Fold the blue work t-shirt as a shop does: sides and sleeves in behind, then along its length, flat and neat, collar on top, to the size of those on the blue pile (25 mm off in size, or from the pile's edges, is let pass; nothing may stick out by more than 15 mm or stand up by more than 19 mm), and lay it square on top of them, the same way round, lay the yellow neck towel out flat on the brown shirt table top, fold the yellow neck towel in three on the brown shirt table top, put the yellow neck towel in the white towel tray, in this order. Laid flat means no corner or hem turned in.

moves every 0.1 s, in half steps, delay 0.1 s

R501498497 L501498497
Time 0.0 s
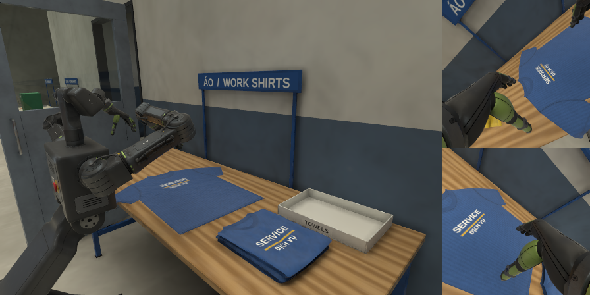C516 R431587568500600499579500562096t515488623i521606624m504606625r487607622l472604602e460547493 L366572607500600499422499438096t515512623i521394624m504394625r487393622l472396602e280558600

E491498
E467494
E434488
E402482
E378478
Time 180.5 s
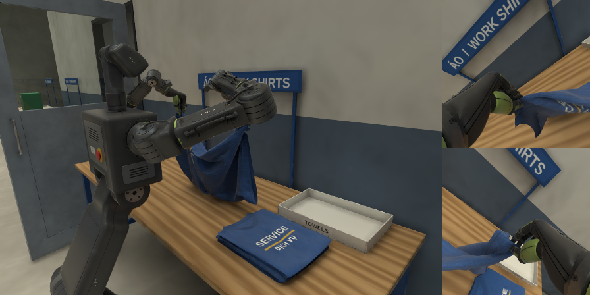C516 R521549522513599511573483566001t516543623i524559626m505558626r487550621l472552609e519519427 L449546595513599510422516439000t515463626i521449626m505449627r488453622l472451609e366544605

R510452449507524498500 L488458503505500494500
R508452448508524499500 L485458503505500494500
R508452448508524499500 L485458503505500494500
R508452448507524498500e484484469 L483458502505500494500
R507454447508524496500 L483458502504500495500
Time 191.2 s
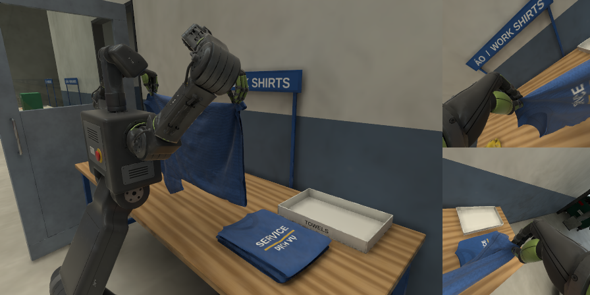C516 R508520469507600505598494480001t512542623i520558626m504558626r487550621l472552609e493497400 L417519583514598511423518438000t515463626i521449626m505449627r488453622l472451609e348529598

hold
hold
hold
hold
hold
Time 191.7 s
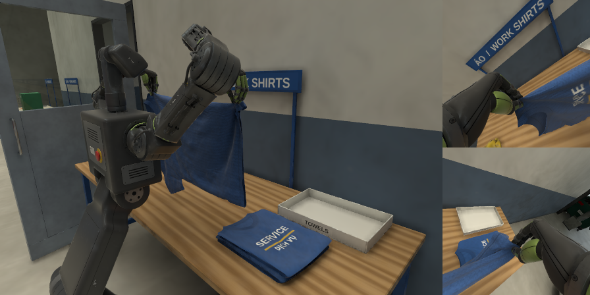C516 R508520469507600505598494480001t512542623i520558626m504558626r487550621l472552609e493497400 L417519583514598511423518438000t515463626i521449626m505449627r488453622l472451609e348529598

hold
hold
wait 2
R500498497498498499500
R500498500494496498500
R502498501488494498500 L500498500
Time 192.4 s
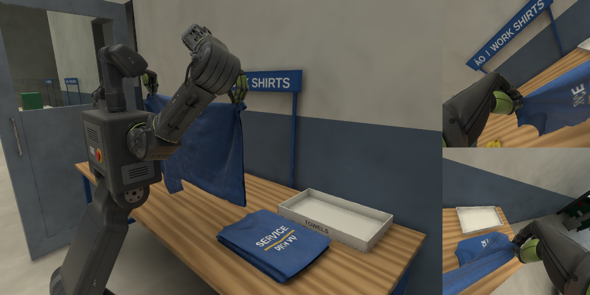C516 R508520469507600504598494481001t512542623i520558626m504558626r487550621l472552609e493497400 L417519583514598511423518438000t515463626i521449626m505449627r488453622l472451609e348529598

R502498504483492499500e492480514 L502498501
R502498504480490497500 L503498502
R500498503478490495500e488478518
R500500503475490496500 L502498501
R500498503477488497500t507532482r500499500e489480520 L503498500
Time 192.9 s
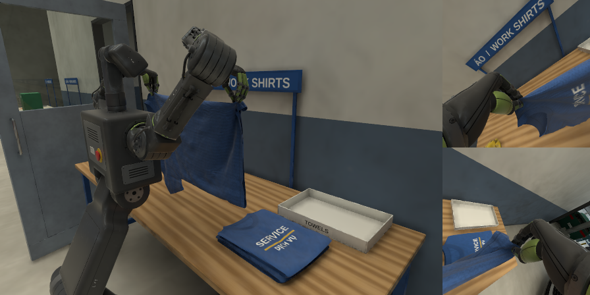C516 R509520470510599487599489491001t513542623i520558626m504558626r487550621l472552609e491493404 L418519584514598511423518438000t515463626i521449626m505449627r488453622l472451609e349528598

R500498503477488497500 L503498500
R500498503477490497500e489480520 L503498500
R502500504477490497500 L502498501
R502500504477488497500 L502498501
R500500503477488497500e492484519 L502498501
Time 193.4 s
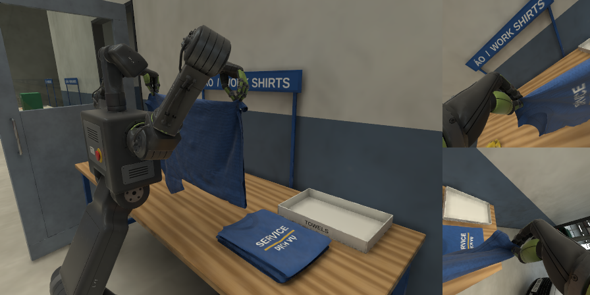C516 R510520471515593467599486504001t513543623i520558626m504558626r487549621l472552609e488487410 L419520584514598511423518438000t515463626i521449626m505449627r488453622l472451609e349528598

R500500503475488496500 L503496500
R502500501475488496500 L503496500
R502500501477488497500e492488519 L503498500
R502500504477488497500 L503498500
R500500503477488497500 L502498501
